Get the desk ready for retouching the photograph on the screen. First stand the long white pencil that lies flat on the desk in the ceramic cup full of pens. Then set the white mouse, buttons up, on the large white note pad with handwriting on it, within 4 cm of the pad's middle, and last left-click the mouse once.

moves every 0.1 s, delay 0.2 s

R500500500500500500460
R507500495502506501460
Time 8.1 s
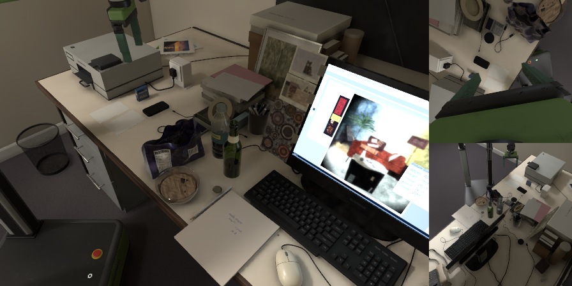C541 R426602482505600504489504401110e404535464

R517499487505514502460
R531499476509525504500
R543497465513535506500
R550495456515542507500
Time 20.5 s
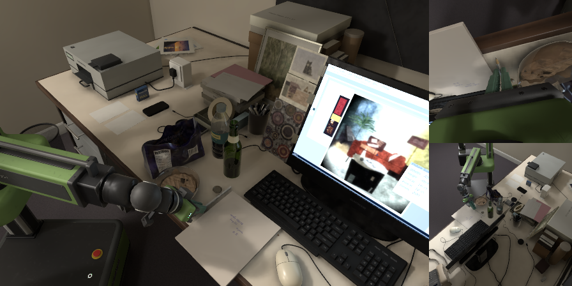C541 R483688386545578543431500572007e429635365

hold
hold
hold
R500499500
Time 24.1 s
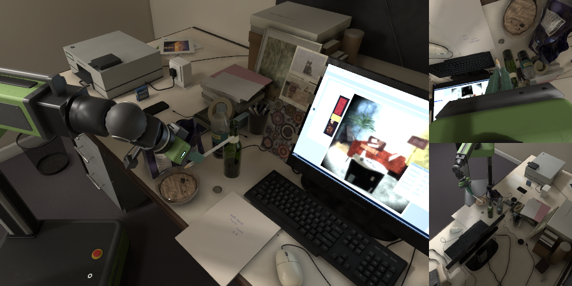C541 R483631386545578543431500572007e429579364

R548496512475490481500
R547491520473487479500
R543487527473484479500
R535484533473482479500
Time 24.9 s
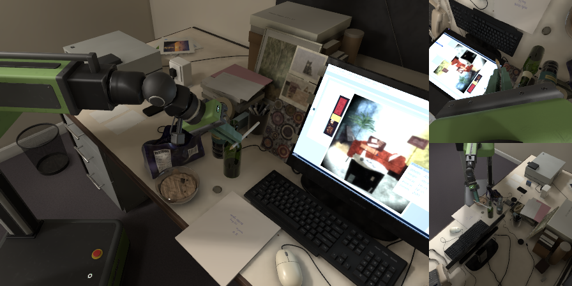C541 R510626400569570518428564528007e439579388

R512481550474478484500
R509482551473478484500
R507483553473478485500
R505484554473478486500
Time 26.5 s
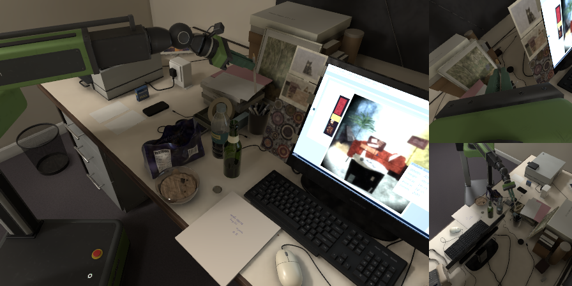C541 R527611477585547523519514403007e446579450

R504499510495497499500
R502500503
hold
R500500500500500500500
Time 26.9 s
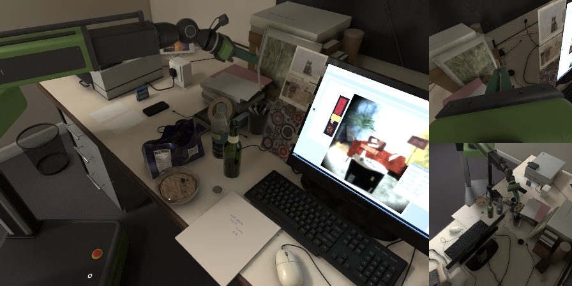C541 R531610485585547523526500403007e451579459

hold
hold
hold
R500504499e500504499
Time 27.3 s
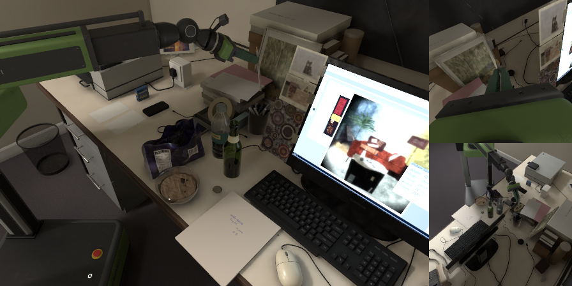C541 R531611485585547523526500403007e451579459

R500511499e500511499
R501521500e501519500
R501529500e502525501
R500533500e502527501
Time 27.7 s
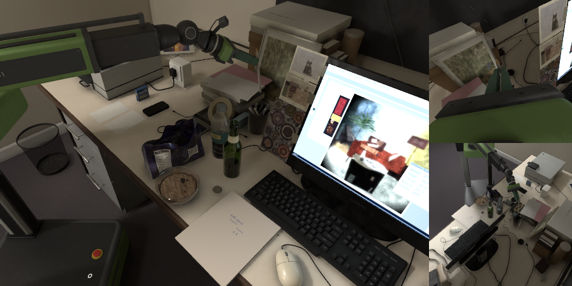C541 R531613484585547523526500403007e451581459

R500533500e502527500
R500531500e501527500
R500530500e501527500
R500529500e500527500
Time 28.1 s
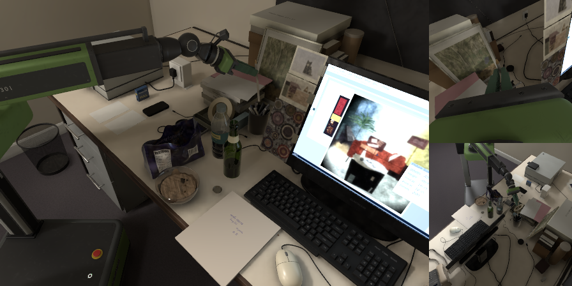C541 R531624485585548523526500403007e451590459

R500527500e499527500
R500522500e498526499
R500513500
hold
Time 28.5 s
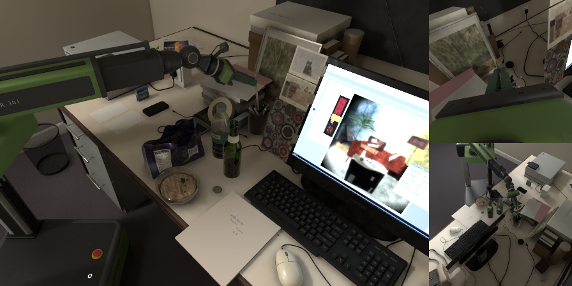C541 R531633485585548523526500403007e451600459

hold
hold
hold
R505507501499500503500
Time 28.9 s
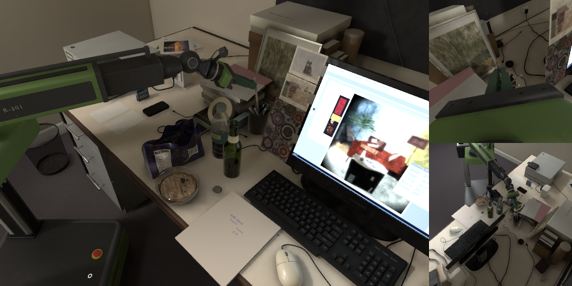C541 R531635485585547523526500403007e451604459

R511515503498500507500
R516523504497500511500
R518527505497500513500
R517529505496500515500
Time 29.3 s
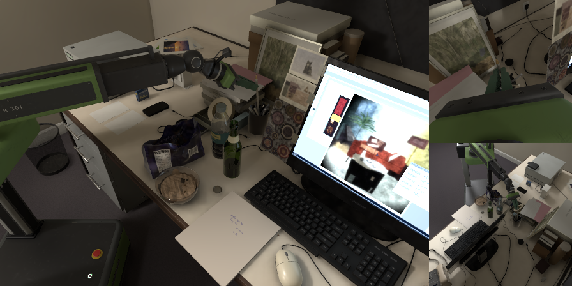C541 R533639485583551522526500403007e454604460

R515529505496500515500
R511526504496500514500
R508522502497500512500
R505517501497500510500
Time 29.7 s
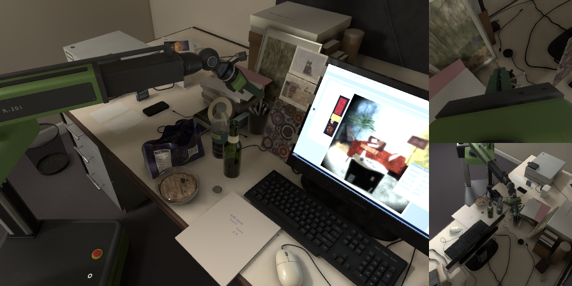C541 R539648487572566519526500403007e466604463

R504512501498500507517
R502507501499500504500
R501503500
hold
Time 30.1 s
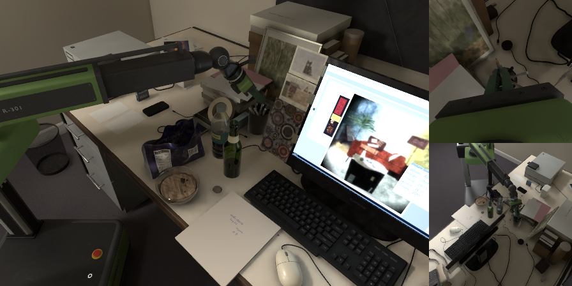C541 R541654487564575517526500403017e475604466

hold
R496496499501500498500
R492492498501500495500
R487488496502500493500
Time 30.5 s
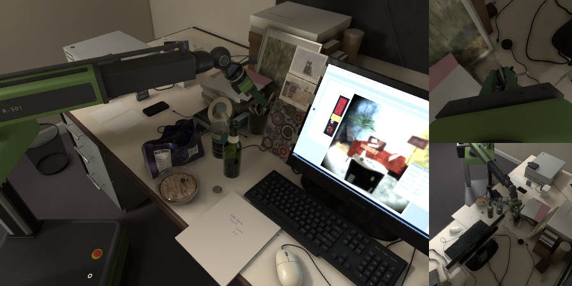C541 R541655487564575517526500403024e476604466

R485486496502500492500
R489490497502500494500
hold
hold
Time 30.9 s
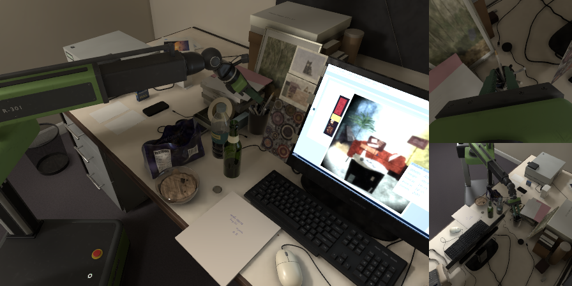C541 R537651486570569519526500403024e468604464

hold
hold
R500499500
R500494500e499495500
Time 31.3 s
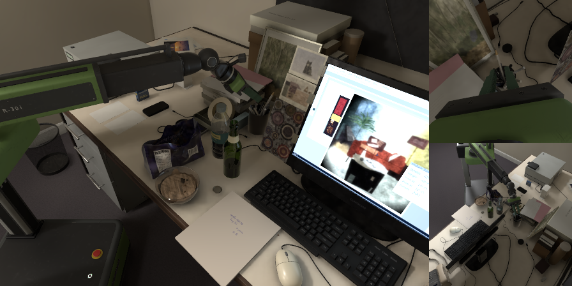C541 R536650486571568519526500403024e466604463

R500486500e499487500
R500477500e499479500
R500472500e498474500
R500471500e499473500
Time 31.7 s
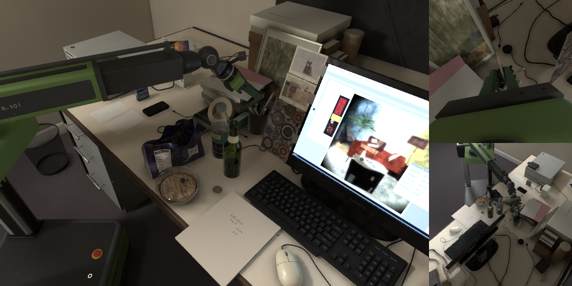C541 R536647486571568519526500403024e466602463

R500475500e500475500
R500484500e500483500
hold
hold
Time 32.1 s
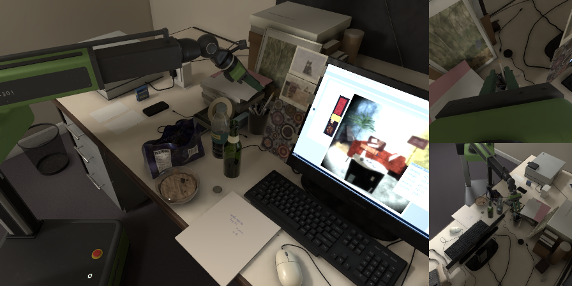C541 R536637486571568519526500403024e466593463

hold
R496496486499502497500
R491492471498506495500
R486488451497510493500
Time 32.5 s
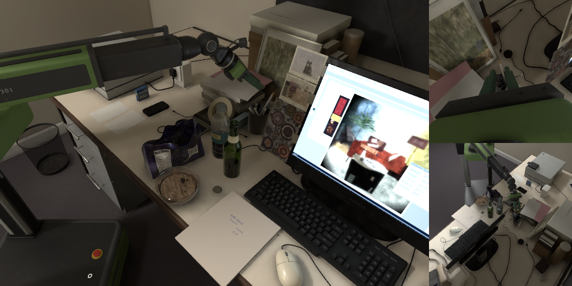C541 R536637486571568519526500403024e466591463

R486487437497513492500
R489488427497516493500
R494490424498518494500
R501493423499520496500
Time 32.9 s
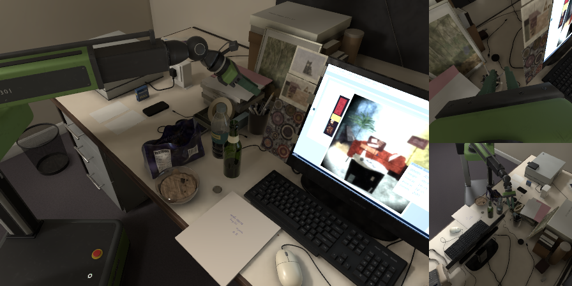C541 R531633468578562508514495401024e457591455

R507497423500522498500
R512500422501523500500
R515503423502524501508
R517505424502525502500
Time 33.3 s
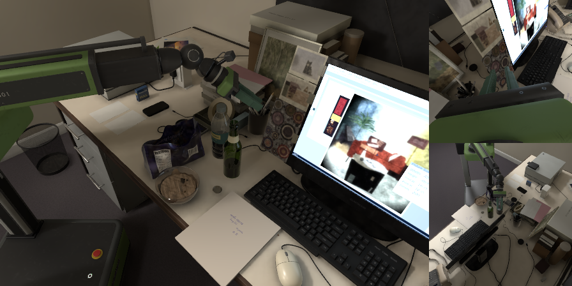C541 R531631441580559488489495401024e453591442

R518507424503526503522
R518508424503527503500
R517508424503527504535
R516508425503528504500
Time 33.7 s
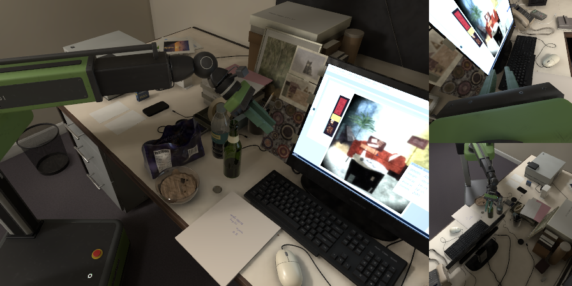C541 R537632413571562467460498408024e463591431

R514508425503529503531
R512507425503530503500
R510506424503530502516
R507504424502530502500
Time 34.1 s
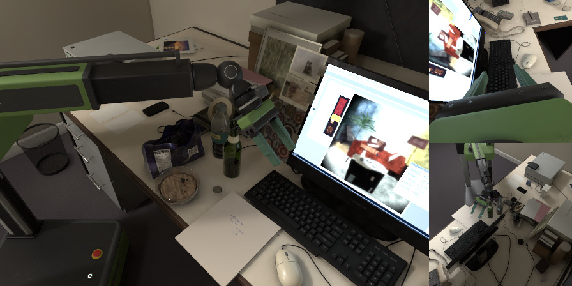C541 R542635386554566448432499427072e479591419

R503503424501531501505
R499500424500532501500
R496498427499532500500
R495496439498527499500
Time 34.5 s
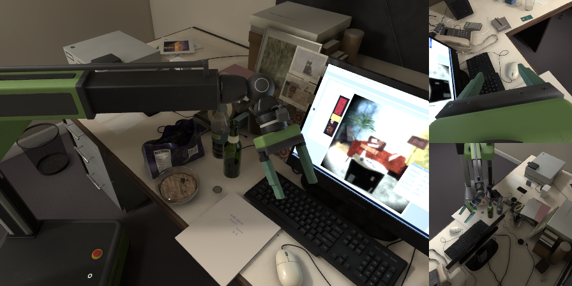C541 R544637359530569434409499458090e497591404

R494496456498520499500
R496496475498512499500
R498498490
hold
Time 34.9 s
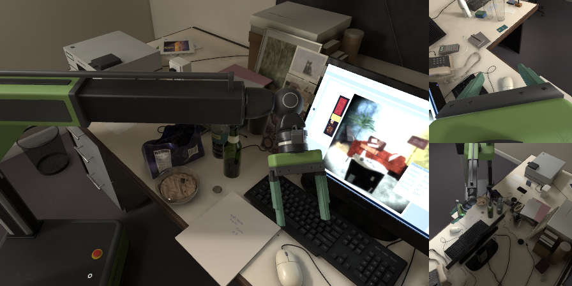C541 R542636338509568427401500488090e510591389

hold
hold
R500503500e500503500
R500509500e500509500
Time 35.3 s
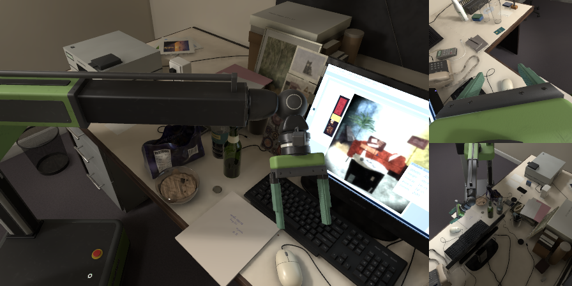C541 R542636337507567426400500491090e512591388

R500517500e500517500
R500524500e500523500
R500530500e500526498
R500533500e501527497
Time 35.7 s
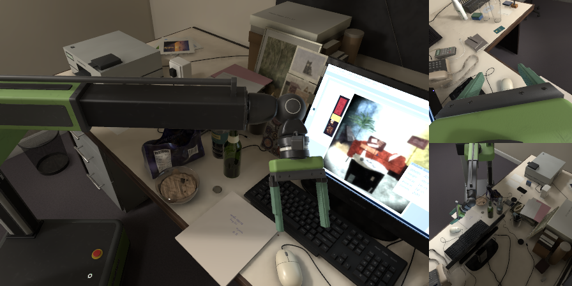C541 R542640337507567426400500490090e512594388

R500533500e501527497
R500531500e500527499
R500531500e500527499
R500529500e500527500
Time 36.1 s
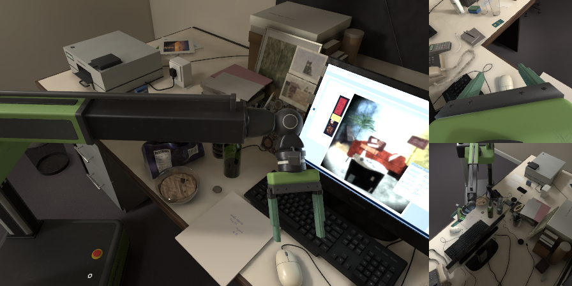C541 R542651337507568427400500490090e512604387

R500530500e500527500
R500530500e500527500
R500531500e501527499
R500530500e500527499
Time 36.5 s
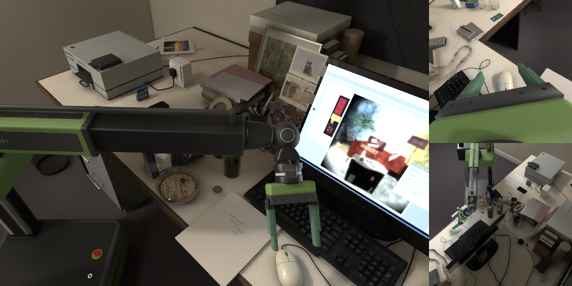C541 R542661337507568427400500490090e512614387

R500529500e500527500
R500527500e500527501
R500522500e500526503
R500515500e500518503
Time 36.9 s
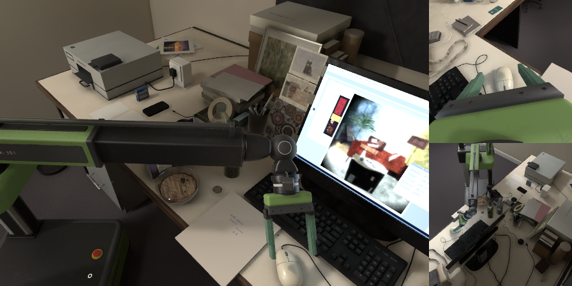C541 R542670337507568427400500490090e512624387

hold
hold
hold
R501504499502500500500
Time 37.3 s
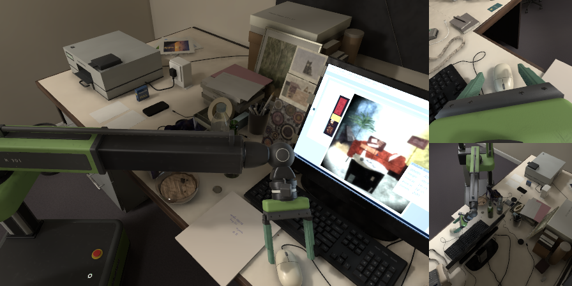C541 R542676337507567426400500490090e512631388

R501508497505500501500
R501513493508500501500
R500516492510501501500
R500518491512501501500
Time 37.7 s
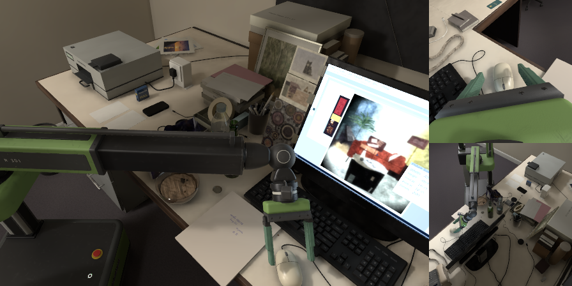C541 R542677336507569428400500490090e512631386

R501519492512500501500
R501516493511500501500
R501512495508500501464
R500507498505500500500
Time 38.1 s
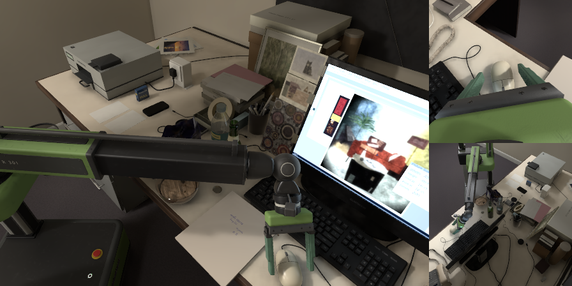C541 R542683333505579439400500491090e513631378

R500504499503500500500
hold
R500501500
hold
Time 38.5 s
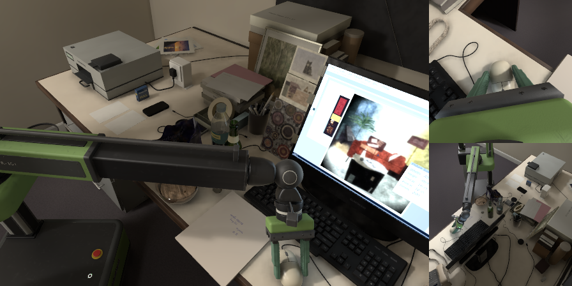C541 R542686332505582444400500491060e514631373

R500501500500500500492
R500500500499500500500
R500497500498500500500
R500491500493500499500
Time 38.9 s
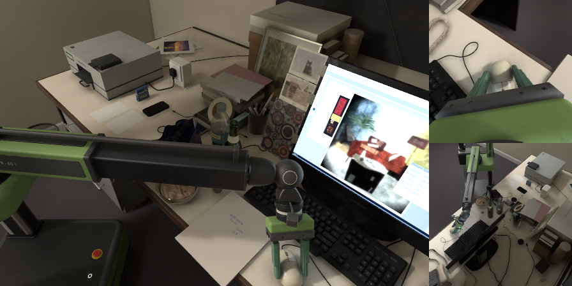C541 R542686332505583444400500491059e514631373

R500483501488500499500
R500478501485500499500
R500477502485500499500
R500483501490500499500
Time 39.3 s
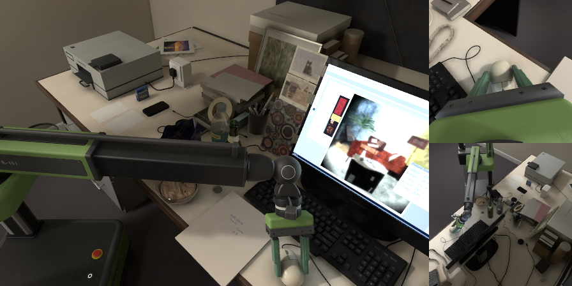C541 R542682332506577436400500491059e513631376

hold
R500497500498500500500
hold
hold
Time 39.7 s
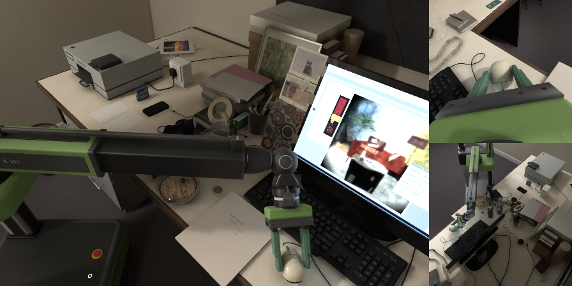C541 R542677332506569428400500491059e513631382

R492499506499498500500
R482498513499497499500
R470496522498494499500
R462496528498493500500
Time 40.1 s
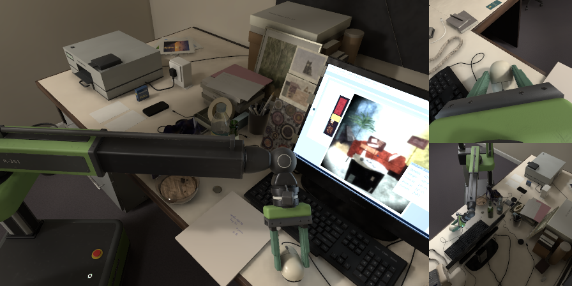C541 R541677333507569428401500490059e512631383

R457497531498492500500
R456498533499491500500
R456500533500491500500
R456502532501491501500
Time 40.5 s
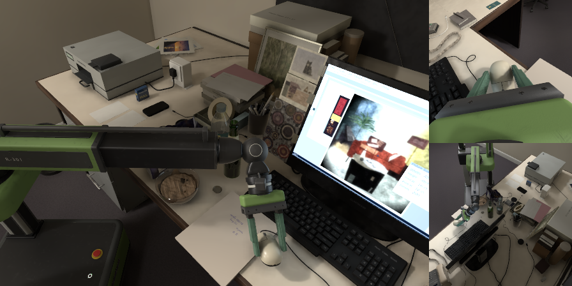C541 R527675344515567427402500481059e495631392

R458509531505492502500
R462514527508493503500
R474517519510496503500
R487515510509498503500
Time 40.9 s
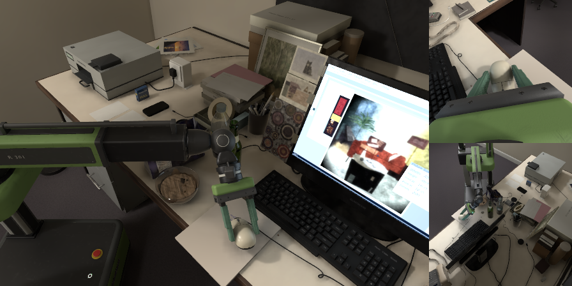C541 R512677355522569431405500470059e474631400

R496513503508499503500
R499510500506500503500
R500507500504500502500
R500504500503500501520
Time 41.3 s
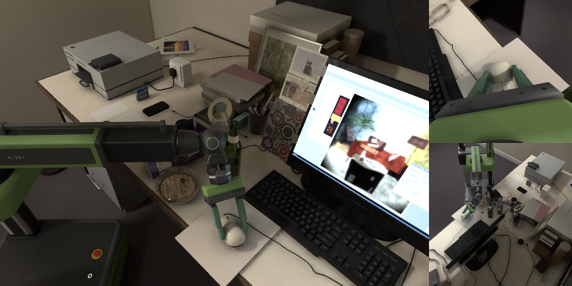C541 R507682359521577440406500467059e467631400

hold
hold
hold
R500499500499500500500
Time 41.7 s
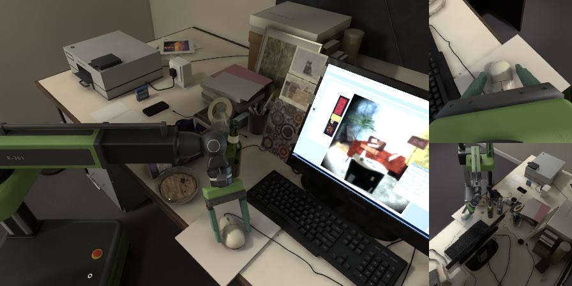C541 R507684359520579442406500467079e468631398

R499495502497500499500
R499489506493499497500
R498483511490496496500
R498479516488493495500
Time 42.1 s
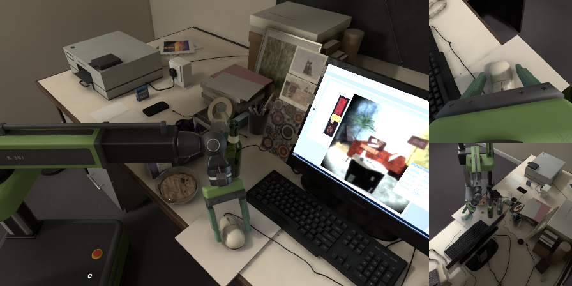C541 R506683359521578440406500467079e468631398

R500482520490488496500
R503487523493485497500
R505494525497482499500
R507500526500482500500
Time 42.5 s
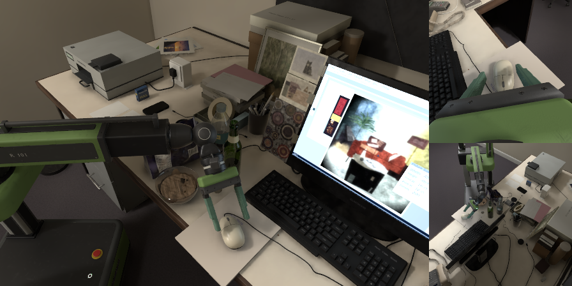C541 R506676365531568434410500457079e461631407

R506504522502485501500
R505505516503489501500
R503505509502494501500
R501503504501497501500
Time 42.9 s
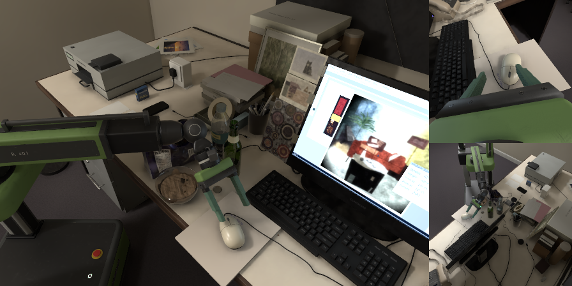C541 R508676374544568441420500440079e454631411

hold
hold
hold
R501501499501500500500
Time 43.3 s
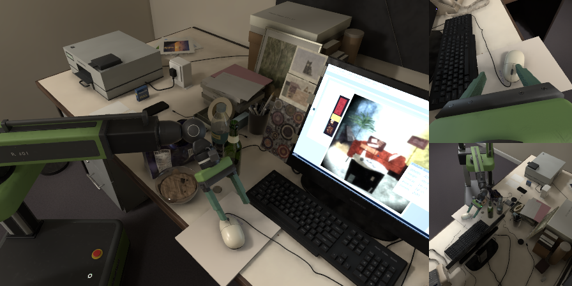C541 R509677375545569444423500437079e453631411

R501502499
R502503499501500501500
R502503500501500501500
R501504500502500501500
